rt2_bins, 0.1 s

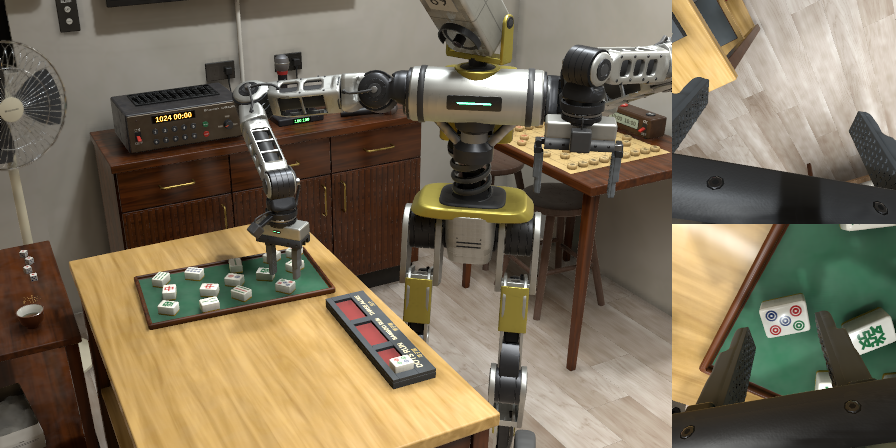R 312 -388 57, 0 0 -100, -21 -98 0, 48. L 506 197 377, 0 0 -100, 0 100 0, 110. Base. Camera 1840 98 903, -88 -21 -42, -22 97 -2

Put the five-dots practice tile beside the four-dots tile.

0 128 128 121 128 128 128 144 128 128 128 128 128 128 0 128 128 128
